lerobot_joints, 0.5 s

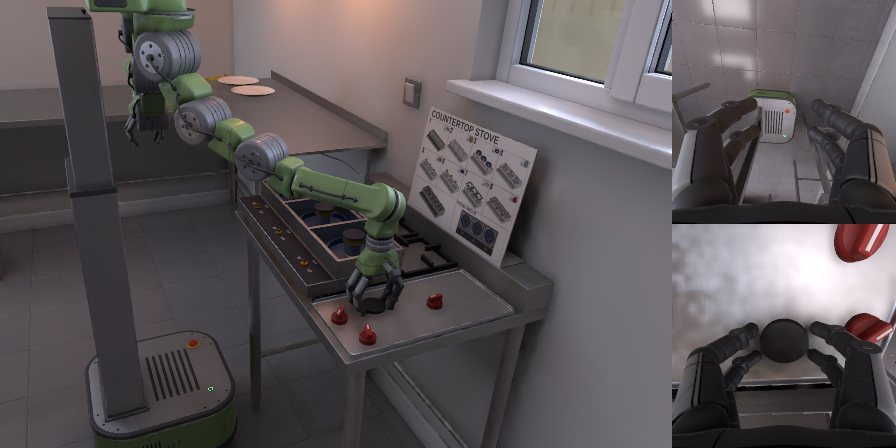R joints 52 33 25 30 146 107 -84, 425 -636 20, 0 0 -100, -100 3 0, 56, tips 18 -36 147, 18 37 146, -18 37 147, -18 -36 147. L joints 88 -57 81 89 120 148 -145, 90 452 121, 0 0 -100, 100 6 0, 60, tips 18 38 147, 18 -38 146, -18 -38 146, -18 38 146. Torso joints 754. Base. Camera -150 -1539 728, 41 80 -43, 90 -44 5
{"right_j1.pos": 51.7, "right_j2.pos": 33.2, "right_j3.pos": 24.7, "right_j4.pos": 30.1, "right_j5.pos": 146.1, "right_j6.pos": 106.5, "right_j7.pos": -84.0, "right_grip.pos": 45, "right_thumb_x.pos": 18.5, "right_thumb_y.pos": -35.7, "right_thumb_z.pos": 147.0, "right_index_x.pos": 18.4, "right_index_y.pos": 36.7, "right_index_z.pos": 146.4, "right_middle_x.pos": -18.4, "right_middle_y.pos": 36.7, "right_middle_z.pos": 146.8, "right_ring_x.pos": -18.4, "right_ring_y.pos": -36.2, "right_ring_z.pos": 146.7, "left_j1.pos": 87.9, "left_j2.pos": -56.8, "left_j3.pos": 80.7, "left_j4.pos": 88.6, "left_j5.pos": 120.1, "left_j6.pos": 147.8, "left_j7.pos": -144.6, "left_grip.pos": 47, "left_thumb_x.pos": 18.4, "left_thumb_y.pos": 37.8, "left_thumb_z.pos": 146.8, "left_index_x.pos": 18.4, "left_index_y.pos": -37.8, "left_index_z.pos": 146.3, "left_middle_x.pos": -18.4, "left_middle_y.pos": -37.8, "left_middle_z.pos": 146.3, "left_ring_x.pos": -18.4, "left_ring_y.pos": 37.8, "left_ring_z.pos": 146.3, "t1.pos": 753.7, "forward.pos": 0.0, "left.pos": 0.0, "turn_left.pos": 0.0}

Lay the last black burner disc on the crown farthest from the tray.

{"right_j1.pos": 51.7, "right_j2.pos": 33.2, "right_j3.pos": 24.7, "right_j4.pos": 30.1, "right_j5.pos": 146.1, "right_j6.pos": 106.6, "right_j7.pos": -84.0, "right_grip.pos": 20, "right_thumb_x.pos": 18.4, "right_thumb_y.pos": -10.1, "right_thumb_z.pos": 140.6, "right_index_x.pos": 18.4, "right_index_y.pos": 6.7, "right_index_z.pos": 139.1, "right_middle_x.pos": -18.4, "right_middle_y.pos": 5.5, "right_middle_z.pos": 138.5, "right_ring_x.pos": -18.4, "right_ring_y.pos": -4.9, "right_ring_z.pos": 138.3, "left_j1.pos": 87.9, "left_j2.pos": -56.8, "left_j3.pos": 80.7, "left_j4.pos": 88.6, "left_j5.pos": 120.1, "left_j6.pos": 147.8, "left_j7.pos": -144.6, "left_grip.pos": 48, "left_thumb_x.pos": 18.4, "left_thumb_y.pos": 37.6, "left_thumb_z.pos": 147.0, "left_index_x.pos": 18.4, "left_index_y.pos": -38.5, "left_index_z.pos": 147.1, "left_middle_x.pos": -18.4, "left_middle_y.pos": -38.5, "left_middle_z.pos": 147.1, "left_ring_x.pos": -18.4, "left_ring_y.pos": 38.5, "left_ring_z.pos": 147.1, "t1.pos": 753.7, "forward.pos": 0.0, "left.pos": 0.0, "turn_left.pos": 0.0}
